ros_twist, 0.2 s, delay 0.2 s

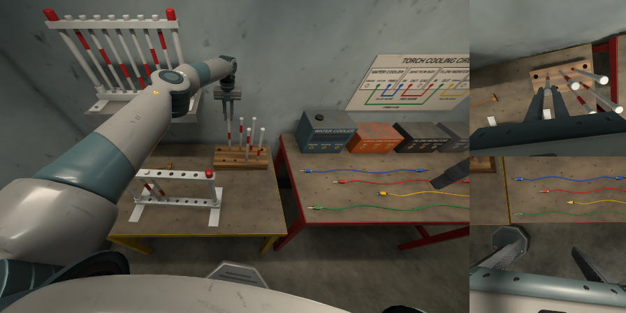R 411 -538 481, 0 0 -100, 0 -100 0, 128. L 827 149 315, 0 0 -100, 9 -100 0, 21. Base. Camera 133 9 826, 64 10 -76, 15 -99 0

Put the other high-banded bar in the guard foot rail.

right_twist: {linear: {x: 0.002, y: 0.000, z: -0.001}, angular: {x: 0.00, y: 0.00, z: 0.00}}
right_gripper: {position: 0.128}
left_twist: {linear: {x: -0.010, y: 0.002, z: 0.184}, angular: {x: 0.00, y: 0.00, z: 0.00}}
left_gripper: {position: 0.000}
cmd_vel: {linear: {x: 0.000, y: 0.000}, angular: {z: 0.00}}
